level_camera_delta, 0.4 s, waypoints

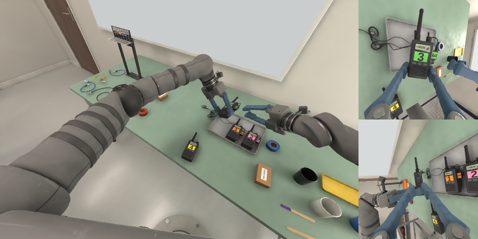R 305 422 429, -36 49 79, 47 83 -30, 19. L 225 476 481, 52 83 -22, 56 -52 -64, 54. Camera 625, 0 74 67, 100 0 0

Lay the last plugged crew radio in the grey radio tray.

R512472471500500500500 L498534497527487548490
